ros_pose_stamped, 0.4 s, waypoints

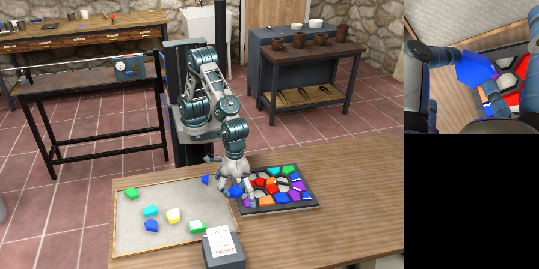R 587 43 916, 1 -1 -100, -43 90 -1, 45, tips 0 -31 156, 98 0 156, 0 33 157, -97 0 156. Base. Camera 1409 -202 1729, -82 14 -55, 20 98 -5
pose: {position: {x: 0.5866, y: 0.0431, z: 0.9164}, orientation: {x: -0.221, y: 0.975, z: -0.004, w: 0.002}}
gripper: {position: 0.0446}
thumb: {thumb_x: 0.0000, thumb_y: -0.0310, thumb_z: 0.1563}
index: {index_x: 0.0977, index_y: 0.0000, index_z: 0.1560}
middle: {middle_x: 0.0000, middle_y: 0.0325, middle_z: 0.1571}
ring: {ring_x: -0.0975, ring_y: 0.0000, ring_z: 0.1558}
base: {forward: 0.0000, left: 0.0000, turn_left: 0.000}

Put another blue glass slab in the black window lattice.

pose: {position: {x: 0.5525, y: 0.1850, z: 0.9154}, orientation: {x: -0.414, y: 0.910, z: 0.003, w: 0.000}}
gripper: {position: 0.0297}
thumb: {thumb_x: 0.0000, thumb_y: -0.0122, thumb_z: 0.1481}
index: {index_x: 0.0976, index_y: 0.0000, index_z: 0.1561}
middle: {middle_x: 0.0000, middle_y: 0.0008, middle_z: 0.1404}
ring: {ring_x: -0.0972, ring_y: 0.0000, ring_z: 0.1559}
base: {forward: 0.0001, left: 0.0000, turn_left: 0.000}
